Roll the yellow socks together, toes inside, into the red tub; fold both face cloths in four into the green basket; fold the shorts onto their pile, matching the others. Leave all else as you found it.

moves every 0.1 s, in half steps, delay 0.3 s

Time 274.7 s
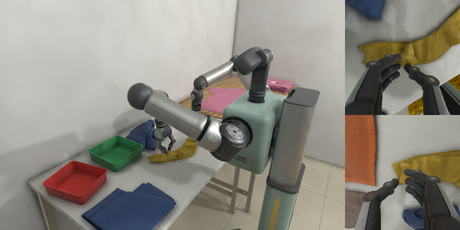C524 R535677576499600499459499409011t500483644i523511646m500512646r477511646e596578606 L492677526517599504595483526007t500513645i523488647m500488646r477488646e472574454

R498512496t500508497i500495499m500495499r500495499 L515500499496498509500
R498512496t500500501i500500501m500499500r500500501 L513502500498500510500
R498512496t500502500i500499500m500499500r500499500 L511504499498500510500
R501512497t500498502i500502501m500502501r500502501e490502498 L511506499497500508500
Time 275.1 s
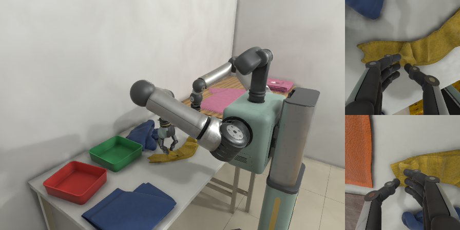C524 R534680576499600499459499409009t500486644i523511646m500512646r477511646e595579607 L494677527510599502596490526008t500513645i523488647m500488646r477488646e474573458

R502512499 L511510499497500508500
R501512497 L510518497499500507500
R501514497m500501500r500501500 L506524499
R499512498 L504526498
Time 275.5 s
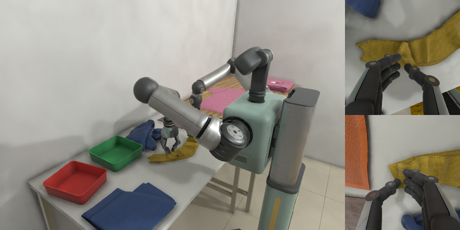C524 R533683575499600499459499409005t500487644i523510646m500510646r477510646e593580607 L497678527503600500596497527008t500513645i523488647m500488646r477488646e477572462

R499510498 L501524497
R501508497 L501520497
R503506496 L501514497
R502504499i500501500 L501508497
